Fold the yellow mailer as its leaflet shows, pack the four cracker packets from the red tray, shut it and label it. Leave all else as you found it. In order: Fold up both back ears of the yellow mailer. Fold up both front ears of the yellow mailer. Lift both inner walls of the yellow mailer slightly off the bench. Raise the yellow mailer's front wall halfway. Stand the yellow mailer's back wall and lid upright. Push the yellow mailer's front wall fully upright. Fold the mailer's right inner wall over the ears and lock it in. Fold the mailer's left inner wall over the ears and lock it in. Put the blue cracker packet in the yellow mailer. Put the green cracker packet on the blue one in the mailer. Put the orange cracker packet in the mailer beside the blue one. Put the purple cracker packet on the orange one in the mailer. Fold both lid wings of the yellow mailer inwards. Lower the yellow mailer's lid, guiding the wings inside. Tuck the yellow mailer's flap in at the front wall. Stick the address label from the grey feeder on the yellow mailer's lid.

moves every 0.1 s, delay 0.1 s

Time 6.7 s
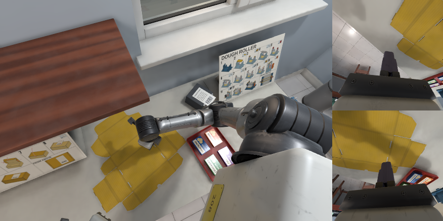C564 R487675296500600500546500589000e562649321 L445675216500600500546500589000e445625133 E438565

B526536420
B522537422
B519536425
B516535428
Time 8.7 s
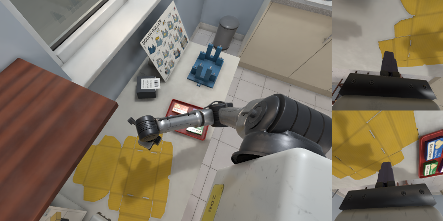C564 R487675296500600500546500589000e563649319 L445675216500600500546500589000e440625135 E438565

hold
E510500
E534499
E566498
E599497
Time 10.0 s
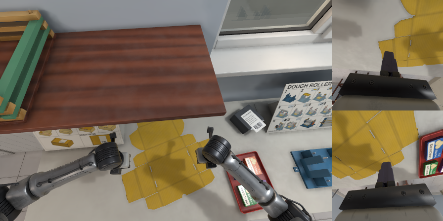C563 R547675281500600500600500504000e604649226 L457675277500600500600500504000e384625242 E498563

hold
hold
hold
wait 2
R504516536500494500500 L502524507500493500500
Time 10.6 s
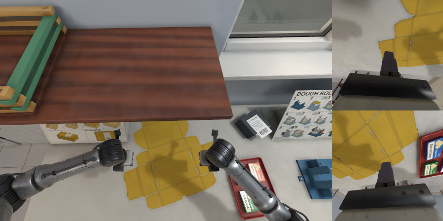C563 R549675279500600500600500500000e604649222 L459675279500600500600500500000e384625246 E500563

R509533571500488500500 L504547513500485500500
R511536579500487500500 L504551515500483500500
R509536564500486500500 L503545510500483500500
R505537544501486500500 L501540503500486500500
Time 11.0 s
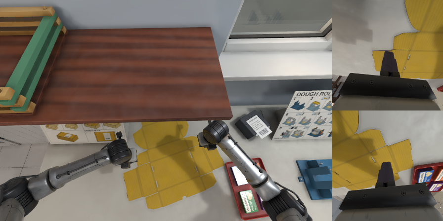C563 R552688305500600499599500516000e600647237 L460693284500600499598500520000e389631244 E500563

R503537530501487500500 L500534501501490500500
R502536516501491500500 L500527501501495500500
R501534506501495500500 L500520500e506504500
R500527500 L500515499
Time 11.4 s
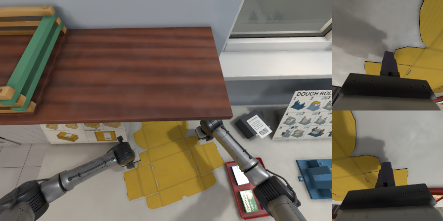C563 R554704317500600499595500532000e594645247 L460707285500600500595500533000e395637241 E500563

R499518499 L500510500
R500508500 L500505500
R500503500
hold
hold
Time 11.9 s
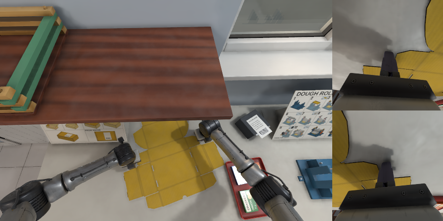C563 R553710317500600500595500533000e592646247 L460710284500600500595500532000e396638241 E500563

R496502498 L505502501
R492500496 L510500503
R489500496 L512500503
R493500497 L508500502
R496497498 L505497501
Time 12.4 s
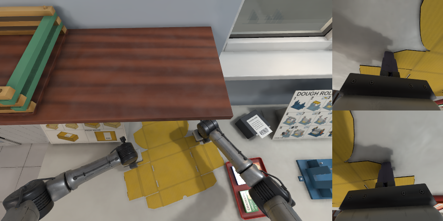C563 R551710316501600500595499533000e591646247 L463710285500600500595500532000e398639242 E500563

R495493498 L505493501
R493486498 L507486502
R491482498 L509481504
R487480496 L513478505
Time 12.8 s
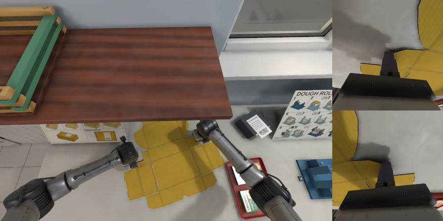C563 R551707315502600500595498532000e592646246 L463707285499600499595501533000e398639243 E500563

R486482496 L513481505
R495499499 L504497501
R507517503 L493516497
R510524502 L490523496
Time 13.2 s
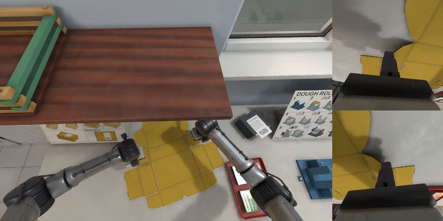C563 R548701315502600500595498532000e592646247 L465701286499600500595501532000e398638244 E500563

R507520501 L493520496
R504511501 L496511498
hold
hold
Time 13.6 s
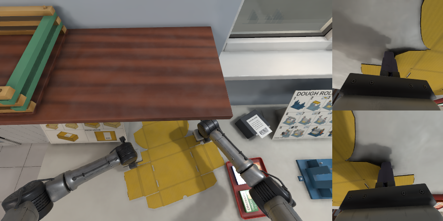C563 R552709316501600500595499533000e591646246 L462709285500600500595500532000e397639242 E500563

hold
R498501499 L504501502
R495500499 L508500504
R494495499 L509494504
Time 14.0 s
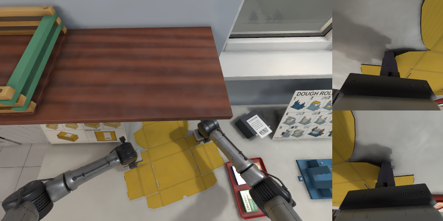C563 R551709316500600500595500532000e591646246 L463709285500600500595500532000e398639242 E500563

R494489497500501501500 L508489504e502497508
R494492491500503501500 L504492505500503500500
R495498485500506501500 L498497507500507499500
R493502481499510501500 L493500512500509499500
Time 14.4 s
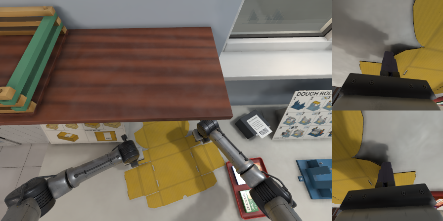C563 R550706314501600500595499530000e592647245 L464706287499600499595501530000e398638244 E500563

R491503482499512501500 L490500519501511499500
R489502486500512501500 L490500525501512499500
R489502488500512501500 L491500526500512500500
R490502487500511501500 L494500521500510500500
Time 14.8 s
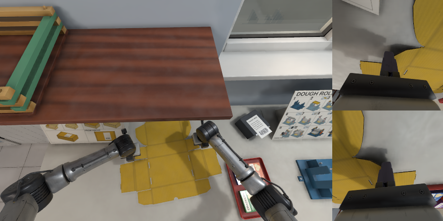C563 R549706308500600500599499515000e592649240 L460706294500600500599500515000e397635248 E500563

R492500486500509501500 L499499514501508499500
R491495489 L503493506501505499500
R489489495 L507487502
R488486498 L511485501
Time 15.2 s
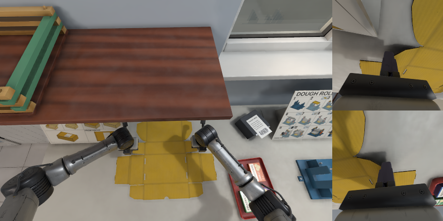C563 R546705304500600500600500503000e591651236 L458705301499600500600501503000e397633252 E500563

R485488499 L514487500
R482491499 L517489500
R478493499 L521492500
R475494499 L525494500
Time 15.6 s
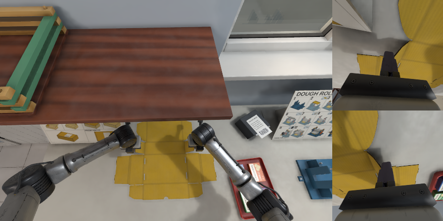C563 R541699303500600500600500503000e588651237 L463699301500600500600500503000e399633254 E500563

R474496499 L527496501
R472502499 L529502501e522505511
R471509499 L529509501
R476515499 L524515501
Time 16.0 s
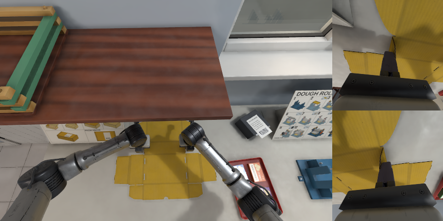C563 R529698303500600500600500503000e581652239 L474698301500600500600500503000e407635258 E500563

R483519499 L517519500
R490520499 L510520499
R495518499 L505518499
R498511499 L502511500
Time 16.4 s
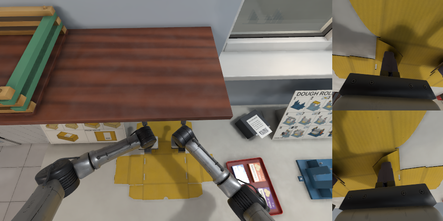C563 R521705303500600500600500503000e573653240 L482705302500600500600500503000e416638259 E500563

L500504500
hold
hold
R507484500e511498502 L492485500
R517470501 L483470500
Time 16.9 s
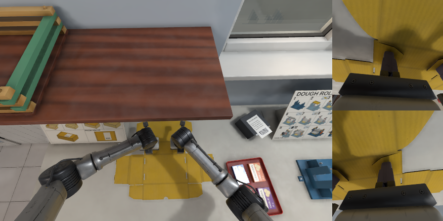C563 R521708303500600500600500503000e573653240 L483708302500600500600500503000e417639258 E500563

R529471502 L472470500
R538480498 L463480496
R543490483 L458490481
R543497466 L460498465e457489474
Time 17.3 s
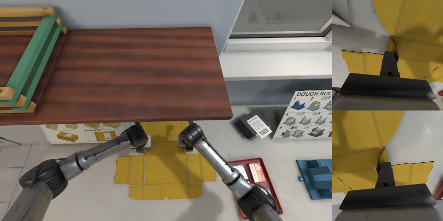C563 R532697303500600500600500503000e584652238 L472697301500600500600500503000e404634256 E500563

R535502447 L469503445e460491467
R526504433 L480504431
R519506425 L487505424
R515508425 L490507425
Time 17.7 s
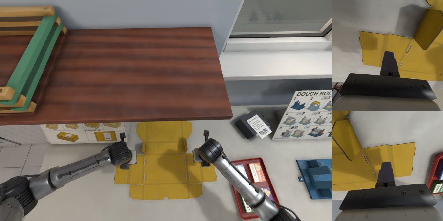C563 R547697282499600500600501503000e601651219 L458697279500600501600500503000e387631242 E500563

R511509438 L493509437
R507512455 L496512454
R504519477 L498519477e499503489
R501525493 L499525493
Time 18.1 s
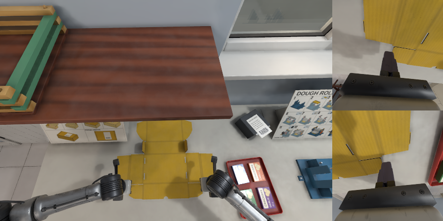C563 R553701255499600500600501503000e611646198 L455701252500600500600500503000e380631227 E500563

R500522500 L500522501
R500516500 L500516501
R500509499 L500509500
hold
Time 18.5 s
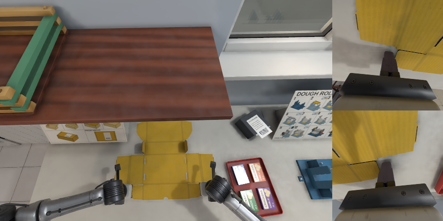C563 R553710252500600500600500503000e610647196 L455710250500600500600500503000e382633226 E500563

L500502500
hold
L501502500
R495501501 L505501500
R490500500 L509500500
R489500500 L511500500
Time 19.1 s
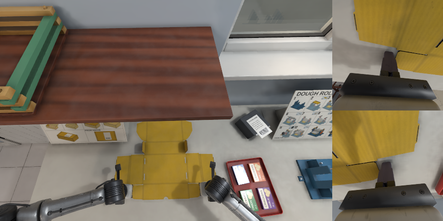C563 R553710252500600500600500503000e609647196 L455710250500600500600500503000e383634226 E500563

R492499500 L507500500
R495497500500500500500 L505497500
R494492500e501500504 L505493500
R493486500 L507486500
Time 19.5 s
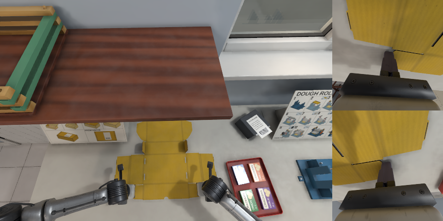C563 R550710252501600500600499503000e607648196 L457710250499600500600501503000e385635226 E500563

R491482500 L510481501
R487480500 L514479501
R486482500 L514482501
R496499500 L504499501
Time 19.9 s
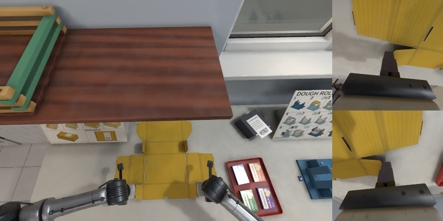C563 R548702252502600500600498503000e607648197 L459702250498600500600502504000e384635227 E500563

R508517500 L492517500
R510523500 L490523500
R507520500 L493519500
R504511500 L496511500
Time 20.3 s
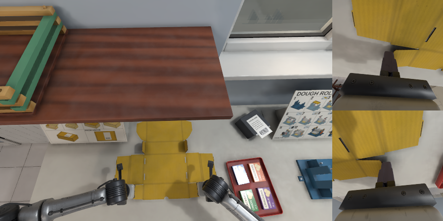C563 R550706252500600500600500503000e608648197 L457706250500600500600500503000e384634226 E500563

L498504500
hold
hold
R497501500 L503500500
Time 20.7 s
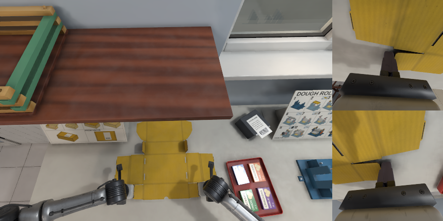C563 R551709252500600500600500503000e609647196 L456709250500600500600500503000e384635225 E500563

R494499501 L507499500
R492490501 L509490500e503501507
R489480500 L511480500
R485478500 L515477501
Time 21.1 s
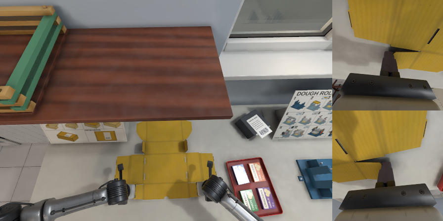C563 R549706253501600500600499503000e608648197 L458706250499600500600501504000e385635226 E500563

R482481500 L518480501
R479486499 L521486501
R477491499 L523492501
R475495500 L526496501
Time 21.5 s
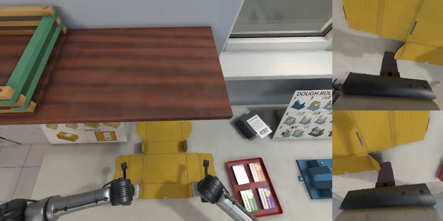C563 R542698252500600500600500503000e604650198 L466698250500600500600500504000e387636229 E500563

R473497499 L528496500
R471502499 L529502501
R471509499 L529509501
R476515499 L524515500
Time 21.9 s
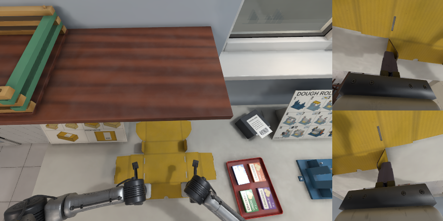C563 R530698252500600500600500503000e594654200 L478698250500600500600500503000e397643232 E500563

R482519499 L517518500e518508503
R490519500 L510519500e511504502
R495517500 L505518500
R499511500 L502511500
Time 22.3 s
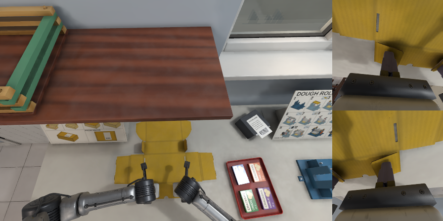C563 R523706252500600500600500503000e587657201 L485706250500600500600500503000e406647233 E500563

hold
hold
R508484500 L492484500
R517469500 L483469500
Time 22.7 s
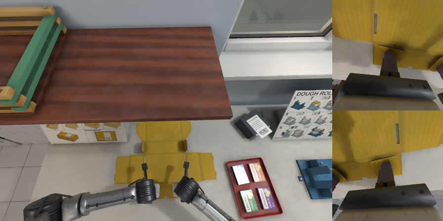C563 R523707252500600500600500503000e586657201 L485707250500600500600500503000e406648232 E500563

R529471501e528491500 L471471500
R540481505 L460481503
R549491519 L450491515
R554498534 L443498529e457464503
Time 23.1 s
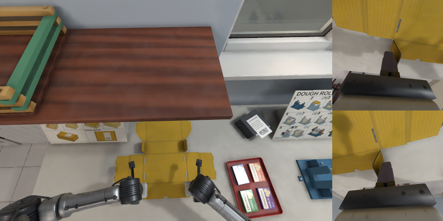C563 R538696254500600500600500503000e597653200 L470696251500600500600500503000e394641231 E500563

R559503546500499500500 L436503540
R561506549 L434506543
R554509543 L443510537499499500500
R542513534 L456513530
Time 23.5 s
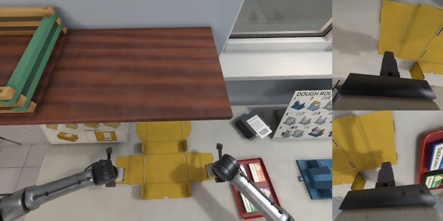C563 R563698273500600500600500504000e612646208 L443698268500600500600500503000e377625232 E500563

R523520520 L475520517
R508526506 L491526506
R501524499 L499524498
R500517498 L500517498
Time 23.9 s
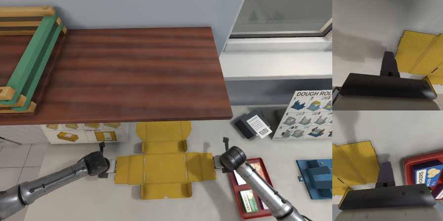C563 R572707280500600500600500504000e615644213 L434707274500600499600500504000e375622232 E500563

R499509500 L500508500
hold
L501502500
hold
R498502500 L502502500500500500500
R493501500 L507501500
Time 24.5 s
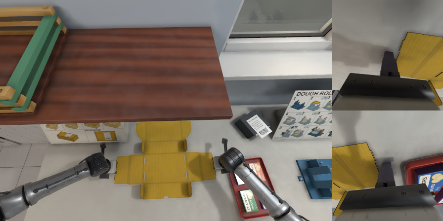C563 R572710280500600500600500504000e613645212 L433710274500600500600500504000e376624232 E500563

R487500500 L513500500
R487500500 L514500500
R491500499 L509500500
R495497499 L506497500
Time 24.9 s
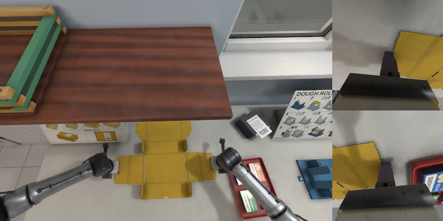C563 R568710280500600500600500504000e611646213 L437710274500600500600500504000e378626232 E500563

R494492499 L506492500e499497504
R492486499 L508485500e497495504
R490481499 L510481500e497495504
R487480499 L514479500
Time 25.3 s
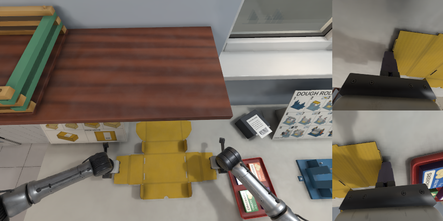C563 R568707280501600500600499504000e612646213 L437707274498600500600502504000e377625233 E500563

R485481499 L516481500
R484486499 L516486500
R486491499 L514491500
R490497499 L510496500
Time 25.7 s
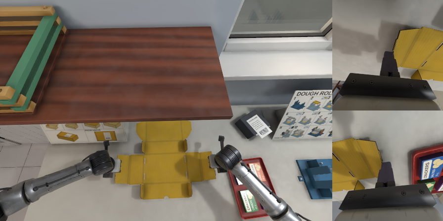C563 R564698280501600500600499504000e612646214 L441698274498600500600502504000e377623235 E500563

hold
L505502500
hold
hold
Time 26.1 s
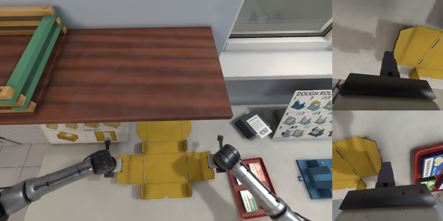C563 R562697280501600500600499504000e611646215 L443697275499600500600501504000e377624235 E500563

R506506500 L493506499
R515507500500500501540 L484507499500500499540
R516491500500500500540 L484491497500504499540
R506472500500500500540 L492472494500511500540
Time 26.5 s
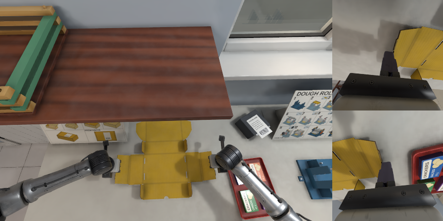C563 R565699280500600500600500504000e613645214 L440699274500600500600500504000e375622234 E500563

R479467500500500500540 L507469480500523500540
R452472499500500500540 L524477463500533500540
R436482497500500500540 L534486448500538500540
R432492497500500500540 L539491444500539500540e513516503
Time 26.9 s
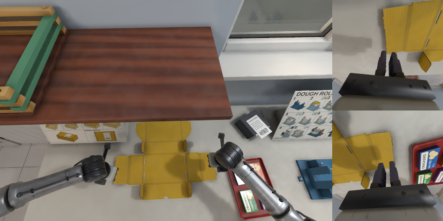C563 R557686280500600500600500504017e610647217 L443687265500600500596500472015e371618233 E500563

R431501497500500500540 L539496449500539500540e519520507
R432509497500500500540 L537501457500539500540
R437516497500500500540 L536506460499539500534
R444522497500500501540 L536509461499538500500
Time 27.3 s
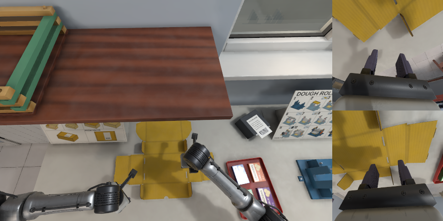C563 R527686278501600500600499504053e587655225 L459685243500600501563501423051e379626235 E500563

R456536499 L537514463500538500500
R468546499 L535517467500536500500
R483532498 L522511480499523500500
R495511499 L507504494
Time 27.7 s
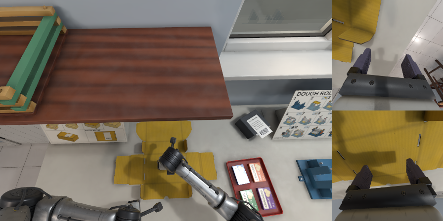C563 R507701277500600500600500504089e570658226 L475691227500600501511501401076e395638239 E500563

R500502501 L500500501
Re504499503 Le499498503
hold
hold
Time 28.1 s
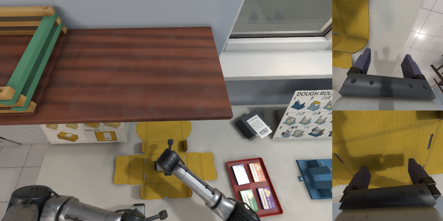C563 R505704277500600500600500504093e569658226 L477692226500600500504500400076e397639240 E500563

R501510500500499500500 L500517502
R501520499 L500532504
R501521498 L501530506
R500515499 L500520508
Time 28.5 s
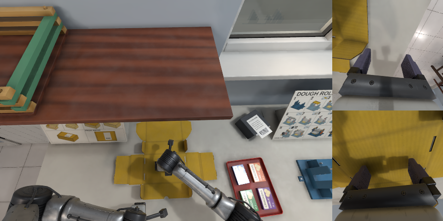C563 R506708277500600500600500505093e570658226 L477699227499600500504500400076e398640240 E500563

R500512500 L499509509
L498499509
L498490510
L498485513
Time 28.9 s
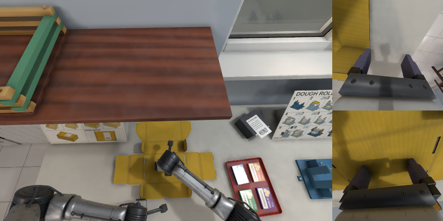C563 R506710277500600500600500505093e569658226 L477704230500600499504499400075e398640240 E500563

L498484516
L499484518
L499485519e497491514
L499486522
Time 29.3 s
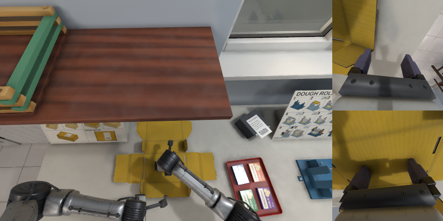C563 R506709277500600500600500504093e569658226 L477698234500600499504499400075e397638244 E500563

L498489524
L498493526
L498497527
L498501526
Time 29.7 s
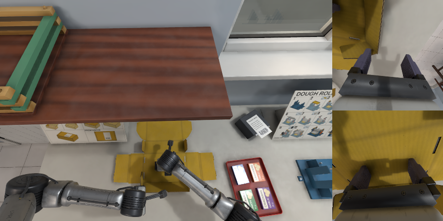C563 R506709277500600500600500504093e569658226 L477693243500600499504499400075e396634249 E500563

L498505524
L498506519
L498498504500500500500
L498488494
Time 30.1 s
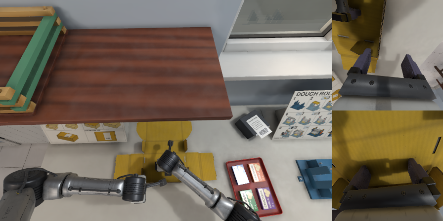C563 R506709277500600500600500504093e569658226 L476694253500600500504500400076e396632252 E500563

L498480505
L498479525
L498486541
L497494550
